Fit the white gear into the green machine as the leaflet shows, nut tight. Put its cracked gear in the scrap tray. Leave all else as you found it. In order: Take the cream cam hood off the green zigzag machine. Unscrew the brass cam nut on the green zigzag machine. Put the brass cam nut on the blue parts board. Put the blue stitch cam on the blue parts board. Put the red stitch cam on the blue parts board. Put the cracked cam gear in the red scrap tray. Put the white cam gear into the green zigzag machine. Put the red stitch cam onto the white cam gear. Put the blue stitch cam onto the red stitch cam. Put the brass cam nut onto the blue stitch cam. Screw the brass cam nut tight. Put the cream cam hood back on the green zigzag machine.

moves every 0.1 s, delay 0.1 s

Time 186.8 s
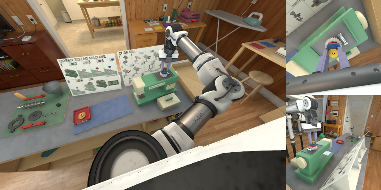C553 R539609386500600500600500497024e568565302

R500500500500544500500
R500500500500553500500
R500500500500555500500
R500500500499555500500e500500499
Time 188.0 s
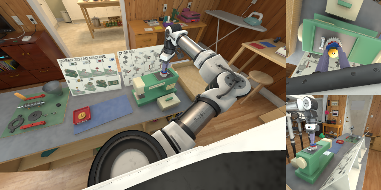C553 R539609386500600500430501428024e568560301

R500500500499556500500
R500500500499556501500
R500500500500555501500
R500500500500555500500e499497501
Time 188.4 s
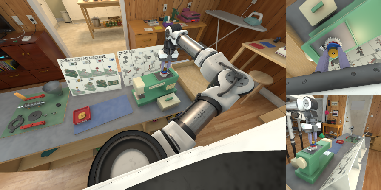C553 R539609386500600500400500504024e567558300

R500500500500555500500
R500500500500555501500
R500500500500556501500
R500500500500556500500
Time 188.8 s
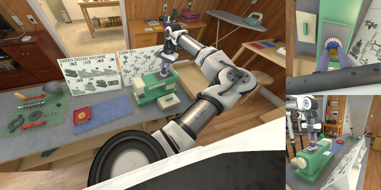C553 R539609386500600500435500576024e567556300

R500500500500555500500
R500500500500555500500
R500500500500555501500
R500500500500555501500
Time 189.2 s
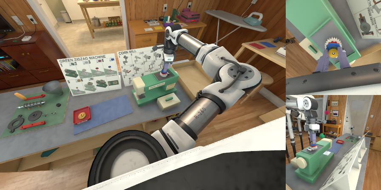C553 R539609386500600500513500599024e566552300

R500500500499552500500
R500500500499533500500
hold
hold
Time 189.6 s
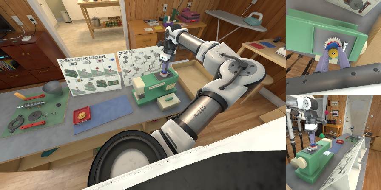C553 R539609386500600500567500575024e565548299

hold
R500500500500500501511
hold
hold
hold
